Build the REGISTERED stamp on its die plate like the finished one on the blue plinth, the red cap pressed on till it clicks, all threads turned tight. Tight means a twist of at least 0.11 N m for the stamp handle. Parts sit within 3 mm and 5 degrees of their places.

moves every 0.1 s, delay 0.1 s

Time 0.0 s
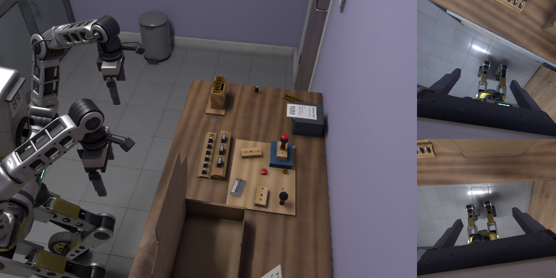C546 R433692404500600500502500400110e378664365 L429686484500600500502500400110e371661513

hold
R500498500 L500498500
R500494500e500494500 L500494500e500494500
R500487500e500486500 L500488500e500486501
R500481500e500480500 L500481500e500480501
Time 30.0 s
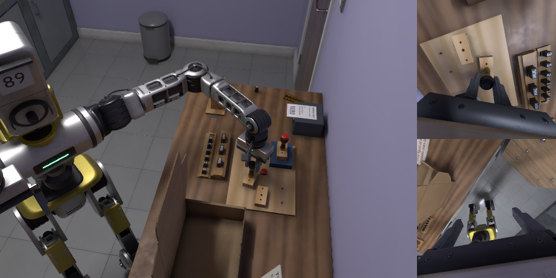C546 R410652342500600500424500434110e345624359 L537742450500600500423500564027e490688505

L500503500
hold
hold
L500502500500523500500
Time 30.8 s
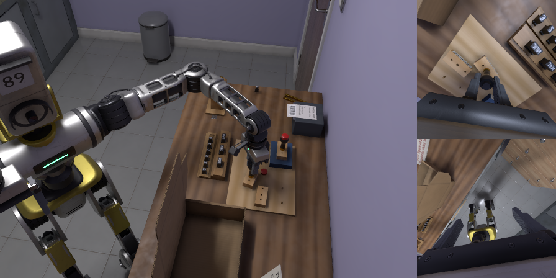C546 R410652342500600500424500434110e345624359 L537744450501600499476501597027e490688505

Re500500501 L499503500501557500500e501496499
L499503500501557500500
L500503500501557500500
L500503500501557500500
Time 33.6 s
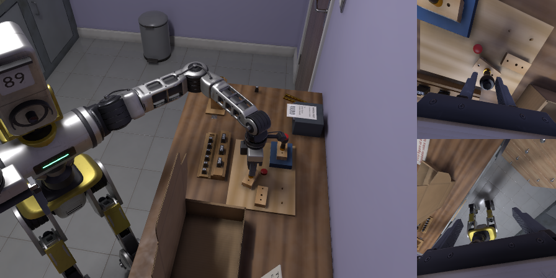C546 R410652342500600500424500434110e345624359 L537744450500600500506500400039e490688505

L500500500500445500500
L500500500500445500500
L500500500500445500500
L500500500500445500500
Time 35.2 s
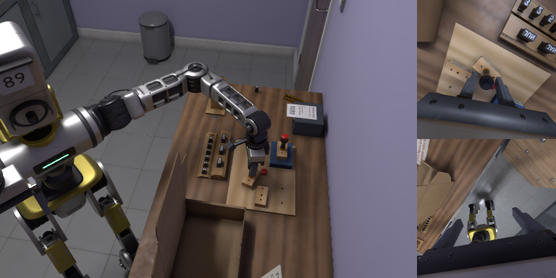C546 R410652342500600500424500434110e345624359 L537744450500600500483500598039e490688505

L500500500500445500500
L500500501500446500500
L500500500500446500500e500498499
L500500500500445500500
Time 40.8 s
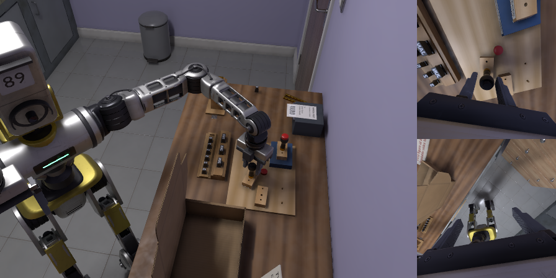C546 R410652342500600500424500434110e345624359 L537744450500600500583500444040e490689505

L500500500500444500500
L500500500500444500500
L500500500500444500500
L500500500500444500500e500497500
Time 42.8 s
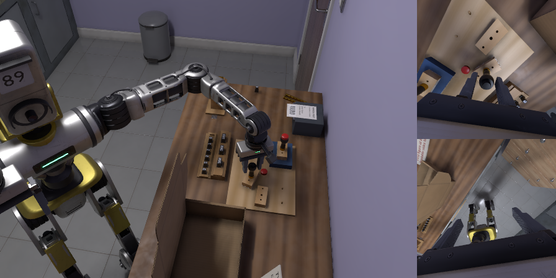C546 R410652342500600500424500434110e345623358 L537744450500600500406500465040e490689505

L500501500500498500500
L500500500500500500460
hold
hold
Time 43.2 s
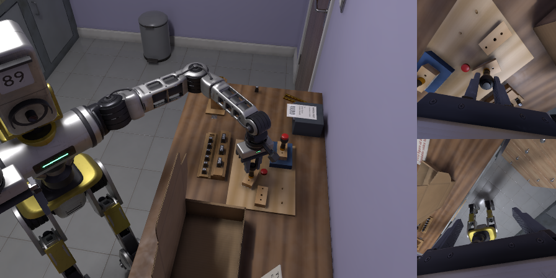C546 R410652342500600500424500434110e345623358 L537744450500600500408500461028e490688505

hold
L500500500500504500500
L500501500500523500500
L500501500500543500500
L500502500500553500500
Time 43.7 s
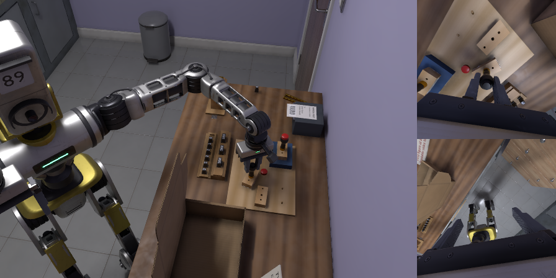C546 R410652342500600500424500434110e345623358 L537744450500600500403500474027e490688505

L500502500500556500500
L500503500500556501500
L500503500500556501500
L500503500500556500500
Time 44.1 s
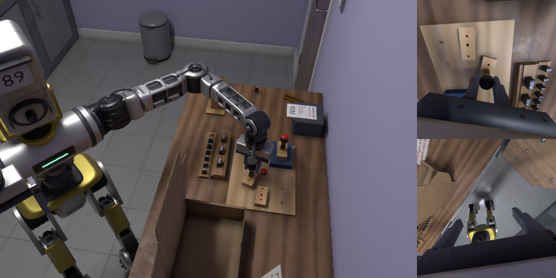C546 R410652342500600500424500434110e345623358 L537744450500600500415500552027e490689505

L499503500500556500500
L499503500500555500500
L500503500501555501500
L500503500501556501500
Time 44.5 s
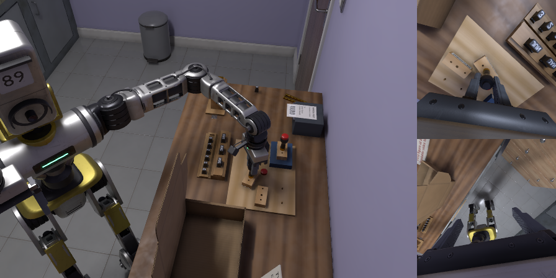C546 R410652342500600500424500434110e345623358 L537744450501600499480501598027e490689505

L499503501500556500500
Re500501500 L499503501500556500500e499497501
L500503501501556500500
L500503501501557500500
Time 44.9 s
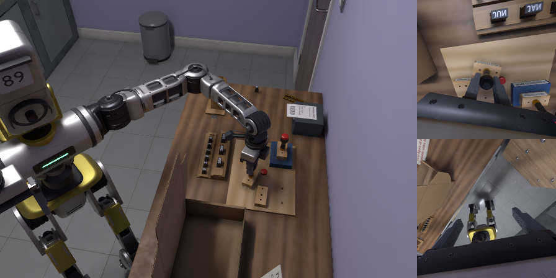C546 R410652342500600500424500434110e345623358 L537744450500600499558500581027e490689505

L500503501500556500500
L500503501500556500500
L500503501501556500500
L500503501501556500500
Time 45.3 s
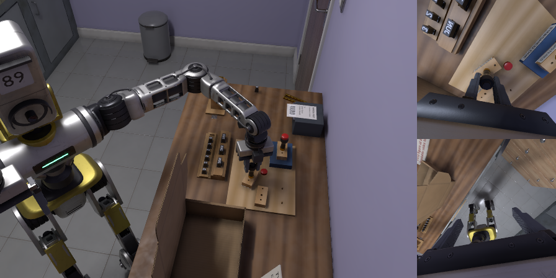C546 R410652342500600500424500434110e345624358 L537744450500600500599500511027e490689505

L500503501500555500500
L501503501500555500500
L501503501500556500500
L501503501500556500500
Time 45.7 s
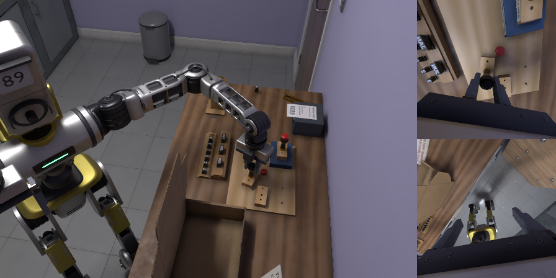C546 R410652342500600500424500434110e345624358 L537744450500600500576500434027e490689505

L501503501500556500500
L501503501500556500500
L501503501500555500500
L501503500500555500500
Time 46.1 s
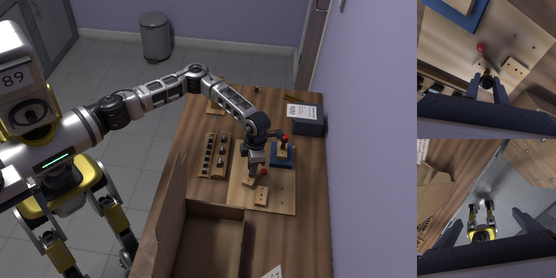C546 R410652342500600500424500434110e345624358 L537744450500600500502500400027e490689505

L501503500500552500500
L500503500500533500500
L500503500500512500500
hold
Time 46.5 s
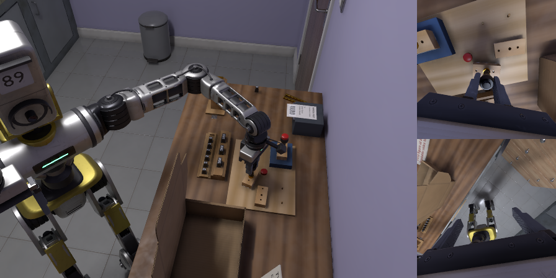C546 R410652342500600500424500434110e345624358 L537744450500600500438501421027e490689505

hold
L500502500500500500512
L500501500500497500500
L500500500500477500500
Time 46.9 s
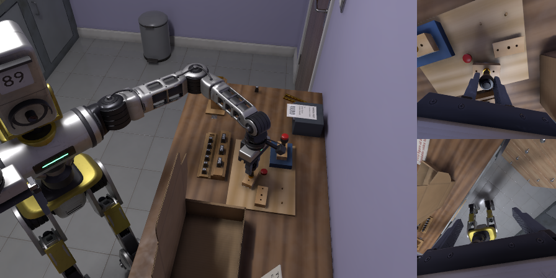C546 R410652342500600500424500434110e345624358 L537744450500600500437501423040e490689505

L500499500499456500500
L500499500499446500500
L500499500500444500500
L500500500500444500500
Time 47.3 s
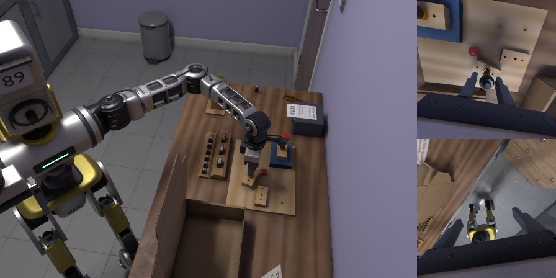C546 R410652342500600500424500434110e345624358 L537744450500600500485500401039e490690505

L500500500500444500500
L500500500500444500500
L500500500500444500500
L501500500500444500500
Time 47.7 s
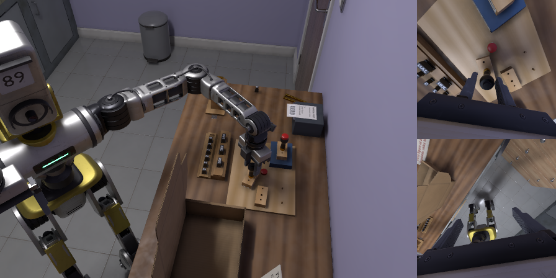C546 R410652342500600500424500434110e345624358 L537744450500600500563500422039e490690505

L500500500500444500500
L500500500500444500500
L500500500500444500500
L500500500500444500500
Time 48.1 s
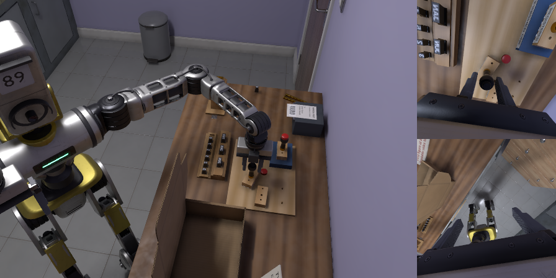C546 R410652342500600500424500434110e345624358 L537744450500600500600500494039e490690505

L500500500500444500500
L500500500500444500500
L500500500500444500500
L500500500500444500500
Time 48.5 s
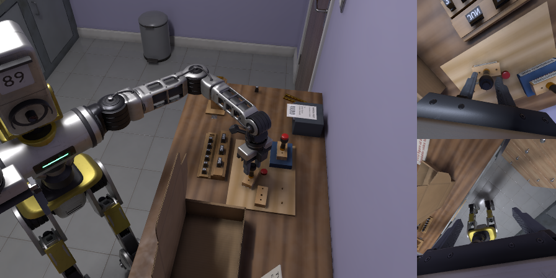C546 R410652342500600500424500434110e345624358 L537744450500600500572500570039e490690505

Re500500500 L500500500500444500500e500496500
L500500500500444500500
L500499499500442499500
L500501501501443500500
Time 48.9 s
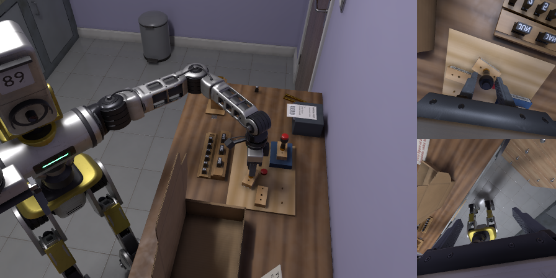C546 R410652342500600500424500434110e345624358 L537744450500600499497501600039e490689505

L500500500500444500500
L500500500500444500500
L500500500500444500500
L500500500500444500500
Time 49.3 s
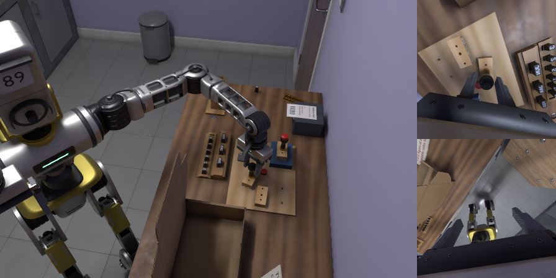C546 R410652342500600500424500434110e345624358 L537744450500600500423500564039e490690505

L500500500500448500500
L500500500500467500500
hold
L500500500500498500500
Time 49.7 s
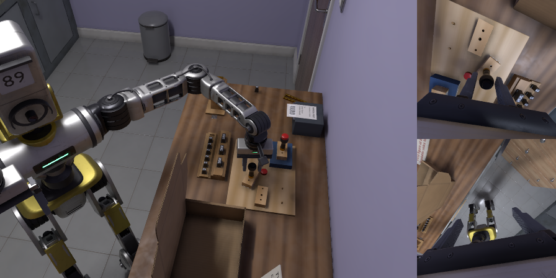C546 R410652342500600500424500434110e345624358 L537744450500600500400500501039e490690505

L500500500500500500460
hold
hold
hold
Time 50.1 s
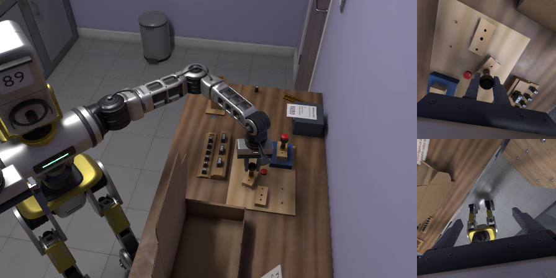C546 R410652342500600500424500434110e345624358 L537744450500600500400500499027e490690505

L500500500500504500500
L500501500500523500500
L500501500500544500500
L500502500500554500500
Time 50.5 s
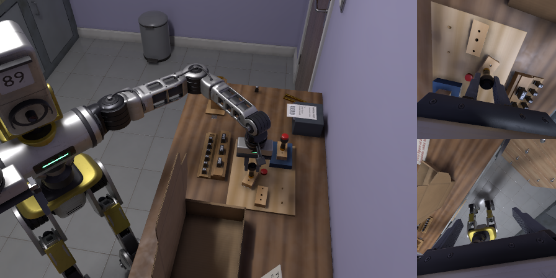C546 R410652342500600500424500434110e345624358 L537744450500600500402500522027e490690505

L500503500500555501500
L500503500500556501500
L499503500500556500500
L499503500500556500500
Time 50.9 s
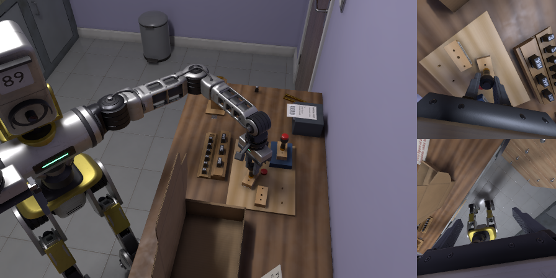C546 R410652342500600500424500434110e345624358 L537744450500600500450500587027e490690505

L499503501500556501500
L500503501500556501500
L499503501500556500500
L499503501500556500500
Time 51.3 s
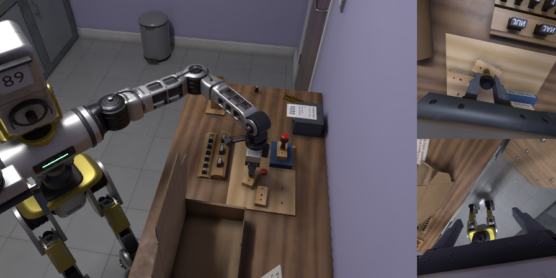C546 R410652342500600500424500434110e345624358 L537744450500600500530500595027e490690505

L500503501500556501500e500497500
L500503501501556501500
L500503501501556500500
L500503501500556500500
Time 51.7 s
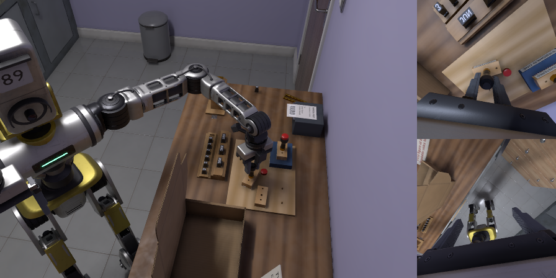C546 R410652342500600500424500434110e344623358 L537744450500600500591500542027e490689505

L500503501500556500500
L500503501500556500500
L500503501500556500500
L501503501500556500500
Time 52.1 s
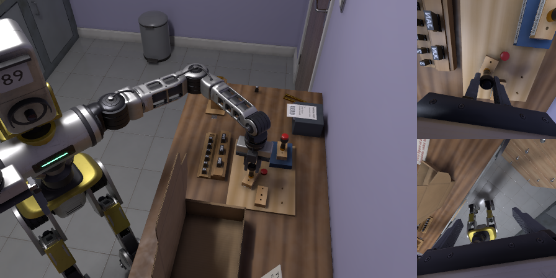C546 R410652342500600500424500434110e344623358 L537744450500600500592500461027e490690505

L501503501500556500500
L501503501500556500500
L501503501500556500500
L501503501500556500500
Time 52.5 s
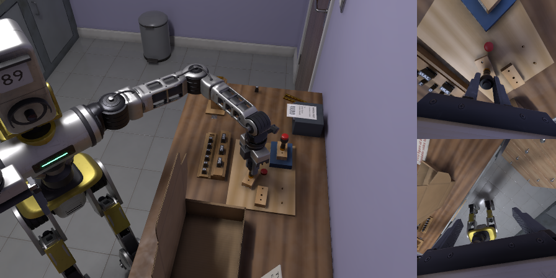C546 R410652342500600500424500434110e344623358 L537744450500600500533500406027e490690505

L501503500500556500500
L501503500500556500500
L501503500500553500500
L500503500500533500500
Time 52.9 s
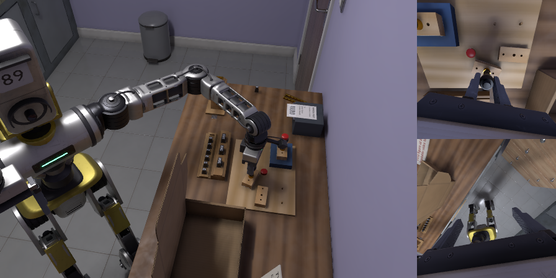C546 R410652342500600500424500434110e344623358 L537744450500600500453500412027e490690505

L500503500500512500500
hold
hold
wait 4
L500502500500500500513
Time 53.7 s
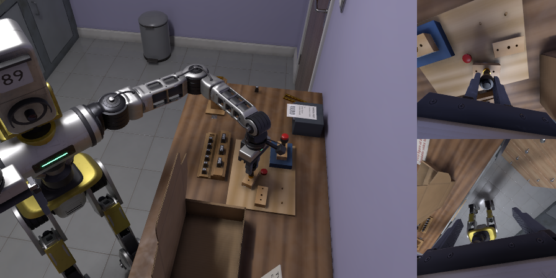C546 R410652342500600500424500434110e344623358 L537744450500600500436500423027e490690505

L500502500500497500500
L501501500500479500500
L501498500500459500500
L500498500500449500500
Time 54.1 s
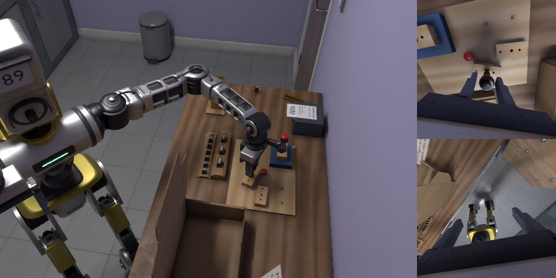C546 R410652342500600500424500434110e344623358 L537745450500600500454500411040e490690505

L500500500500447500500
L500500500500447500500
L500500500500447500500
L500500500500447500500
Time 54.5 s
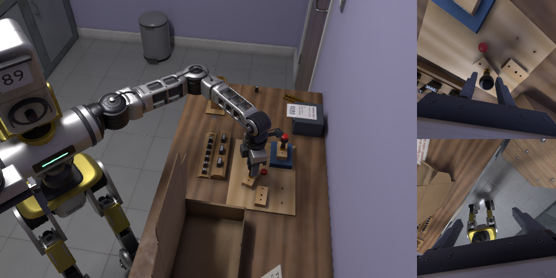C546 R410652342500600500424500434110e344623358 L537744450500600500530500405040e490690505

L500500500500447500500
L500500500500447500500
L500500500500447500500
L500500500500447500500
